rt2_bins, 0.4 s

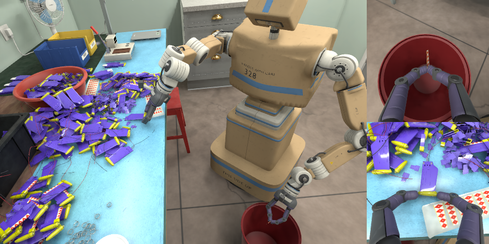R 677 -220 767, 40 -45 -80, -75 -66 0, 35, tips 0 -27 130, 0 25 130. L 488 298 304, 67 -10 -74, -14 -99 0, 0, tips 0 5 145, 0 -6 146. Camera 1042 355 1268, -55 -55 -64, -66 75 -7

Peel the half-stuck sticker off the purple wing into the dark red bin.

0 129 128 126 128 128 128 214 128 128 128 128 128 128 128 130 126 129 129 130 255 128 128 128 128 128 128
